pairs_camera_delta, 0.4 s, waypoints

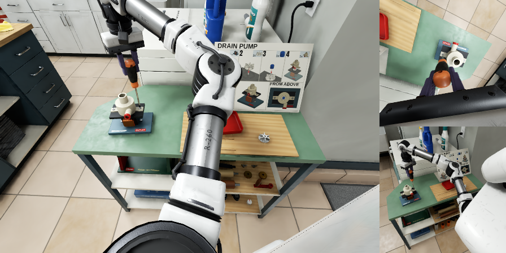R -203 -196 609, -2 68 73, -84 39 -38, 31. Base. Head -24 48. Camera 590, 0 -67 -74

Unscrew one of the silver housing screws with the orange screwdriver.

position x=+2 y=-2 z=-2 rotation rx=-0.3 ry=+21.2 rz=+22.5 grip=-9 | base forward=+0 left=+0 turn_left=+0.0
